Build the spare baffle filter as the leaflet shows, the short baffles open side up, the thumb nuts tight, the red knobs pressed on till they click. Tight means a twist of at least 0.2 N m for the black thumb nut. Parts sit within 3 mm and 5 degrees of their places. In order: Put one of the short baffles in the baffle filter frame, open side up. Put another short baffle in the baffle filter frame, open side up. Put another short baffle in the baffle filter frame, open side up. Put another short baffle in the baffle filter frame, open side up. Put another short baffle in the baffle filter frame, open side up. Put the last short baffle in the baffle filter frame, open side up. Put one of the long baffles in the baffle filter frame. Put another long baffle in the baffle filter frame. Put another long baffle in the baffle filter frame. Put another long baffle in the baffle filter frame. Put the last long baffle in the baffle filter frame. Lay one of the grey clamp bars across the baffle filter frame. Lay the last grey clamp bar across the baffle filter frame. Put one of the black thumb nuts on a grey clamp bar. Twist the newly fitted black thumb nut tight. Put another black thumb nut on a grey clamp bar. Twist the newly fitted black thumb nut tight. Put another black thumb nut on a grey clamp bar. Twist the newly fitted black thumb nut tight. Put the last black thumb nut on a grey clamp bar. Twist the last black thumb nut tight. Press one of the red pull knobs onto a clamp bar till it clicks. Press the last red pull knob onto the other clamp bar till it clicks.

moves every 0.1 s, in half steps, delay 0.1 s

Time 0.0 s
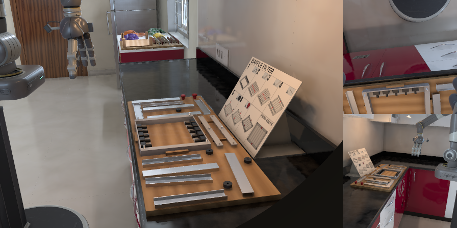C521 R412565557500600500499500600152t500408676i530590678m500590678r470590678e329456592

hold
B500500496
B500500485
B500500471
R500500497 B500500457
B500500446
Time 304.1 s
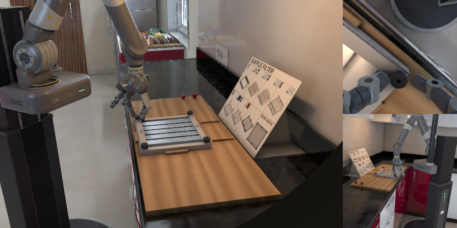C521 R458623589497600502419496558031t500472676i530625657m500526678r470621660e424470550

R500500500500454500500m500494500e504502496
R500500500500482500500t500505500
Rt500501500m500494500
Rt500502499m500498499
Rt500506498i500498502m500492497r500503497
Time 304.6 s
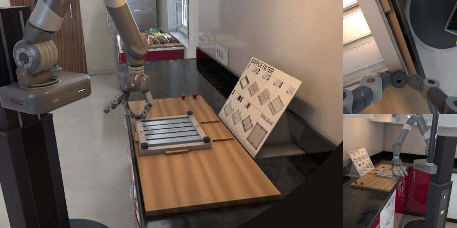C521 R458623589496600501403496523023t500474676i530625657m500521679r470620661e425471548

Rt500511496i500494505m500486494r500499501
R500500500500506500500t500513495i500493506m500482493r500495504
R500500500500536500500i500493506r500493505
R500500500500570500500t500512496i500492506r500492506
R500500500500594500500i500492506r500492505
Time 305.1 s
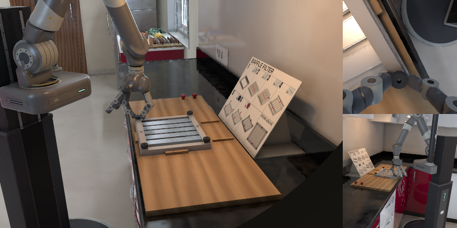C521 R458624589496600501409496542020t500476675i530618663m500520678r470614666e425471549

R500498500500604500500i500492506r500492505
R499498499500608500500i500492505
R500500500500608500500i500494504r500493504
R500500500500608500500i500498501r500494503
R500498500499608499500i500497502r500494503
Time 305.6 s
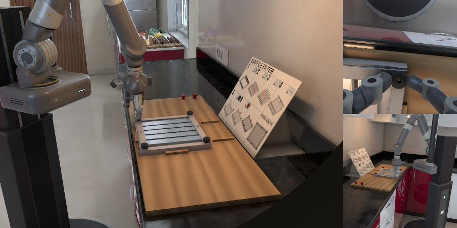C521 R458624589500600504497496600020t500476675i530606671m500520678r470602673e420468559

R500498500500608500500
R499498499500608500500r500495502
R499498499500608500500
R500500500500608500500i500500499r500496502
R500500500500608500500
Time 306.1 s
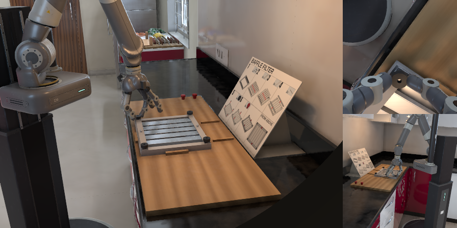C521 R458624589503600502585497552020t500476675i530603673m500520678r470596676e416466568

R499498499500608500500i500499500
R499498499500608500500i500495502
R500498500500608500500
R500498500500608500500i500494503
R499498499500608500500i500495502
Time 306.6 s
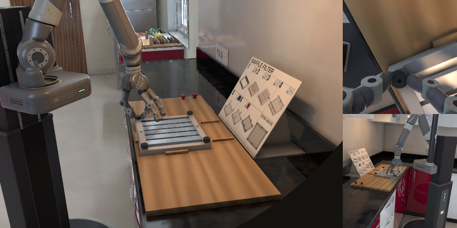C521 R458624589503600499588497452020t500476675i530598675m500520678r470595677e413466578

R499500499500608500500
R499500499499608501500
R500498500499606501500
R499498501499608499500e485508541
R497498500499608499500
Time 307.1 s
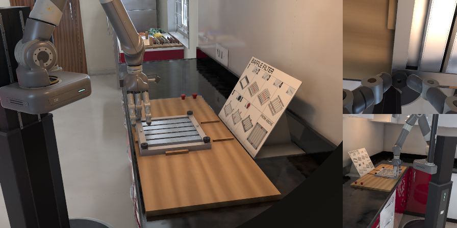C521 R458624589500600497513497401020t500476676i530594676m500520678r470595677e411468586

R499498501500604500500
R500498500500594500500
R500498500500576500500t500508497m500486495
R499498501500546500500t500503499m500495498
R500498500500518500500t500499500m500501500
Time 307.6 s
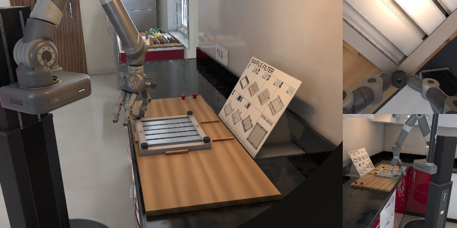C521 R458624589497600498432496427021t500476676i530594676m500520678r470595677e408470595

Rt500498500m500502500
R500500500500500500500t500497500m500503500
Rt500496500m500503500
Rt500497500
R499500499500494500500t500499500i500513494m500503500r500512493
R499500499500464500500i500517491r500517491
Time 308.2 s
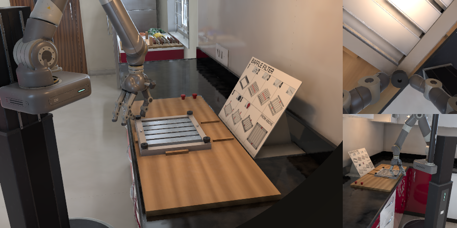C521 R458624589497600498430496428029t500472676i530594676m500524678r470595677e408470595

R500498500500430500500i500520488r500523485
R500498500500408500500i500516489r500517488
R500500500500396500500i500514490r500513490
R499500499500392500500i500509493
R499500499500392500500r500504496
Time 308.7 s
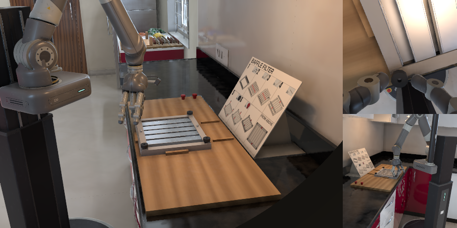C521 R458624589499600496490496401031t500472676i530619662m500527678r470620661e410468589

R500500500500394500500i500502498
R500500500500394500500r500501499
R500498500501394501500i500501499
R500498500501394501500
R499500499500392500500
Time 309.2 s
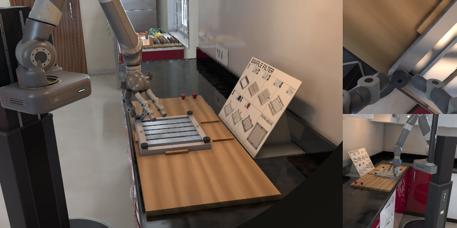C521 R458623589503600498586496450031t500472676i530624657m500527678r470625657e413466578

R499500499500394500500
R500500500500394500500
R501500499501394501500
R501500499501394501500
R501500499500394500500
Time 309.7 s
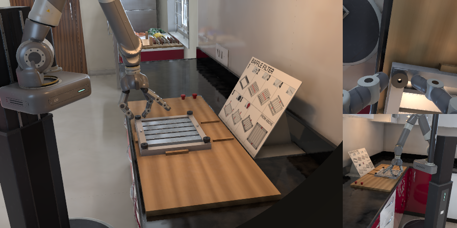C521 R458624589503600502587497549031t500472676i530624657m500527678r470625657e416466568

R500500500500392500500
R500500500500392500500
R499500499500394500500
R499500499500394500500e514506471
R500500500499394501500
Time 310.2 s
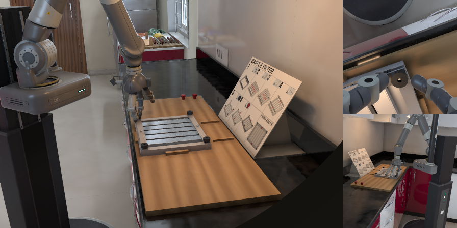C521 R458624589501600503512497599031t500472676i530624657m500527678r470625657e419467560

R500502500499394501500
R500500500500394500500
R500500500501396501500
R500500500500406500500
R500500500500424500500t500504500m500495500
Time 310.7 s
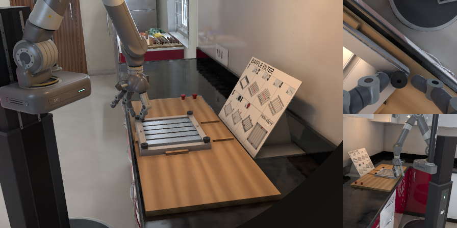C521 R458624589497600502416496554031t500472676i530624657m500527678r470624657e425470550

R499500501500454500500t500505500m500494500
R500500500500482500500
Rt500505500m500494500
Rt500499500m500494500
Rt500502499m500496498
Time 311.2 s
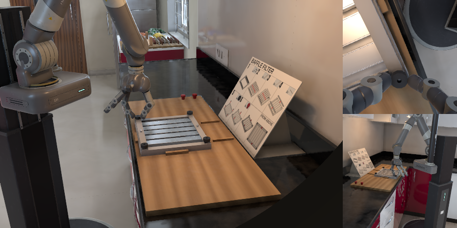C521 R458624589497600501404497527021t500476676i530624657m500521679r470624657e426471548

Rt500508497i500495504m500488495r500495504
R500500500500506500500t500515495i500493506m500480491r500493506
R500500500500536500500t500516494i500493506m500478490r500493506
R500500500500570500500i500492506m500478490r500492506
R500498500500592500500i500492506m500477490r500492506
R500498500500602500500i500492506r500492506
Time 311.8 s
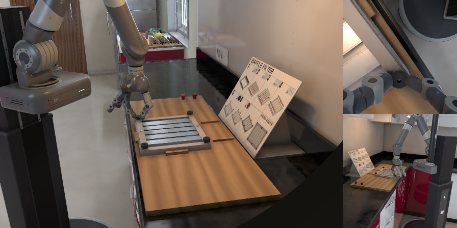C521 R458624589497600502420497560018t500478675i530615665m500519678r470615664e424470552

R500500500500606500500i500492505r500492505
R500498500500608500500i500492505r500492505
R500498500500608500500i500492504r500492505
R500498500500606500500i500492504r500492505
R500498500500606500500
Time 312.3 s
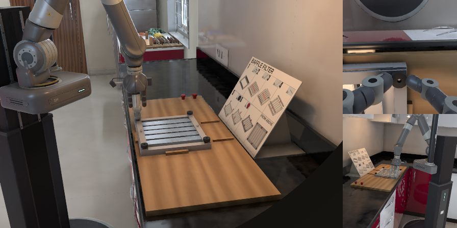C521 R458624589500600503500497600018t500478675i530605672m500519678r470605672e420468559

R499498499500608500500i500493503
R499498499500606500500
R499498499500606500500
R499498499500608500500e481498543
R500498500500608500500
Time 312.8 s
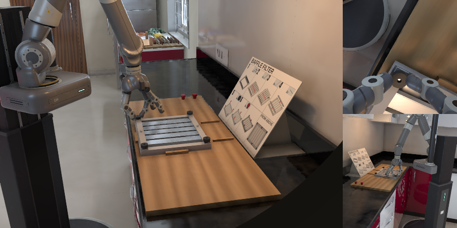C521 R458624589503600502591497542018t500478675i530595676m500519678r470599675e415466571

R500498500499606499500
R500498500499606499500
R500498500500606500500
R500498500500606500500
R500498500500608500500
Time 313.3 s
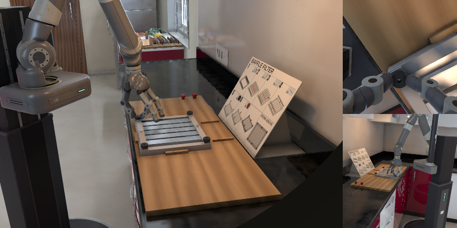C521 R458624589503600498582497444018t500478675i530595676m500519678r470599675e412467581

R500498500500608500500
R500498500500606500500
R499498501499606499500
R499500501499608499500
R500500500500606500500
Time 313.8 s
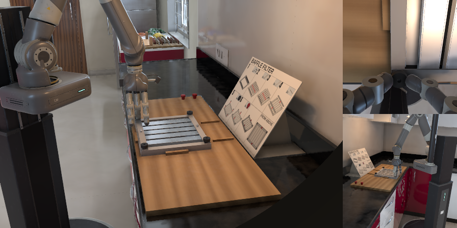C521 R458623589500600497504497400017t500478675i530595676m500518678r470599675e410468588

R500500500500592500500
R499502501500576500500t500510497m500483494
R499504501500548500500t500503499m500495498
R497506503500520500500t500496501m500503501
R497508503t500494501m500505501
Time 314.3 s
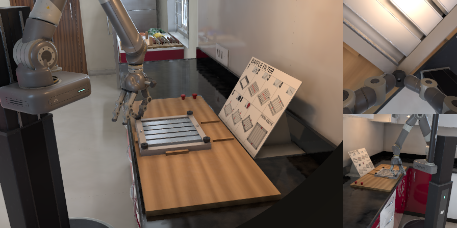C521 R458623589498600498432497427011t500482674i530595676m500516676r470599675e408470595

Rt500493501m500506501
Rt500493501m500506502
Rm500505501
hold
Ri500511495m500503500r500510494
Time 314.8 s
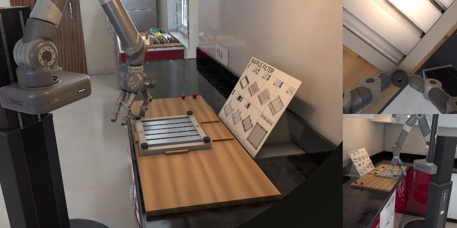C521 R458624589498600497431497428027t500474675i530595676m500524678r470599675e408470595

R500500500500478500500i500520489r500514491
R500500500500442500500t500499501i500520488r500515490
R499500499500412500500i500516489r500514490
R499498499500394500500t500499501i500511491r500513490
R500500500500386500500i500508494
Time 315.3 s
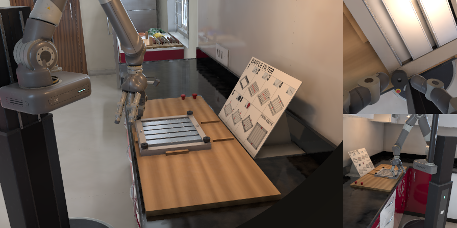C521 R458624589499600497475497403031t500472676i530618663m500526678r470617663e409469592

R500500500500386500500i500505496
R500500500500386500500r500502498
R500498500500386500500
R499498499500386500500r500501499
R499500499499386501500
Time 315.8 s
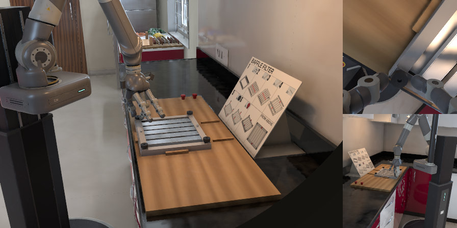C521 R458623589503600498582496443031t500472676i530625657m500526678r470624657e412466579

R499502499499386501500
R500502500501386501500
R500502500501388501500
R501502499500388500500
R500504500500394500500
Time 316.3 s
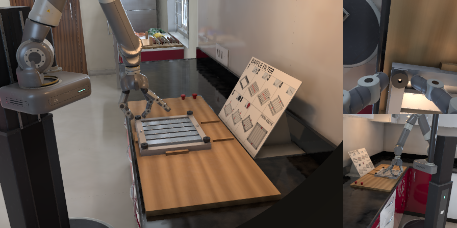C521 R458624589503600501588496547031t500472676i530625657m500526678r470624657e416466569

R500504500500408500500
R501502499500438500500t500505500m500496500
R500500500501472501500
Rt500505500m500496500
Rt500501500m500496500
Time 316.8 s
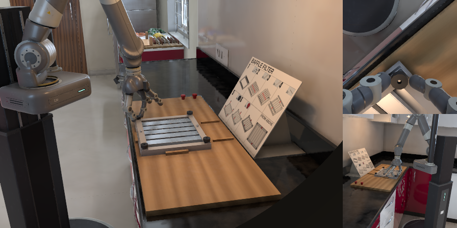C521 R458625589502600503555496584025t500475676i530625657m500523678r470624657e419467564

R500500500m500496500
Rt500505498m500495498
Rt500514495i500497503m500482493r500495505
Rt500523491i500493506m500471486r500493506
Rt500525490i500491508m500467484r500493506
Ri500492506m500467484r500492506
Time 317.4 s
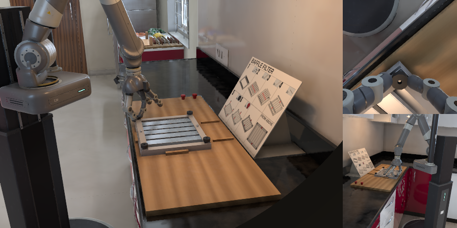C521 R458625589502600503555496583019t500478676i530619662m500520677r470619662e419467564

Ri500492506r500492506
Ri500493505r500492506
Rr500492505
R500498500500518500500r500492505
R500498500500550500500
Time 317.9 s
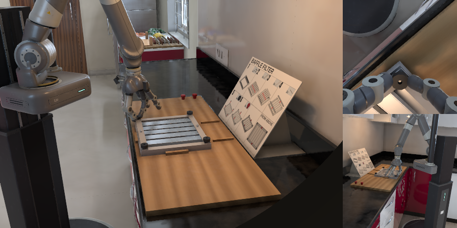C521 R458625589502600503557496582019t500478675i530607671m500520677r470608670e419467564

R500500500500576500500i500502499r500493504
R500500500500592500500
R500498500500590500500
R500498500500580500500r500497501
R500500500500564500500
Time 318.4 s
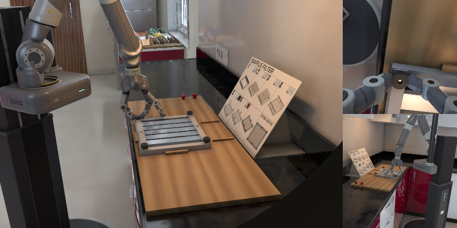C521 R458625589503600501599497515017t500479675i530608670m500520677r470600674e416466572

R500498500500548500500r500497501
R500498500499530499500r500496502
R500500500499514499500
hold
hold
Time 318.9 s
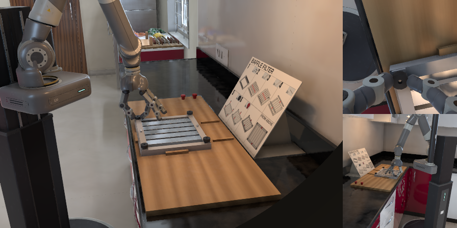C521 R458625589504600500599496491018t500479675i530608670m500520677r470595676e415466575

R500498500500524500500
R499498499500546500500
R497500500500544500500
R497500500500532500500
R499498499500518500500
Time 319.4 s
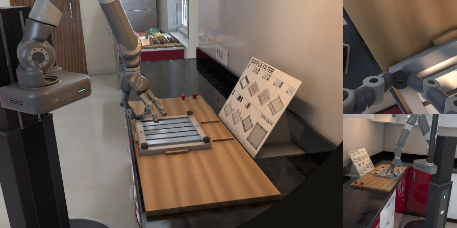C521 R458625589504600499594496465018t500479675i530608670m500520677r470595677e414467577

hold
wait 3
Rt500511496m500482494
Rt500499500m500499500
Rt500498500m500501500
Rt500497500m500502500
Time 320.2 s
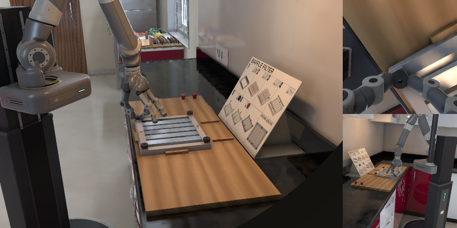C521 R458624589504600499592496461022t500477676i530608670m500522678r470595677e413466578

R500500500t500497499m500503499
Rt500497500
hold
Rt500498500i500505496m500501500r500510495
R500500500500482500500t500498500i500508494r500517491
R500500500500450500500i500513490m500501501r500522486
R500500500500422500500i500511491r500519487
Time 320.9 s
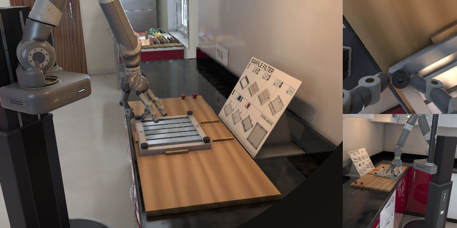C521 R458625589504600499595496471028t500473675i530613666m500525677r470607671e414466576

R500500500500406500500i500508493m500501501
R500500500499406501500t500499500i500505496r500508493
R500500500499418501500
R500500500501444501500t500504501i500502498m500495500r500503497
R500500500501476501500r500504496
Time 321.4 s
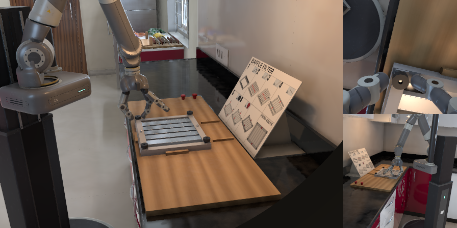C521 R457625589503600501590497544031t500472675i530624657m500526678r470621661e416466570

Rt500504500m500494500
R499500501500500500500t500506500m500494500
Rt500506500m500499500
Rt500501500m500498499
Rt500508497i500497503m500485494r500503497
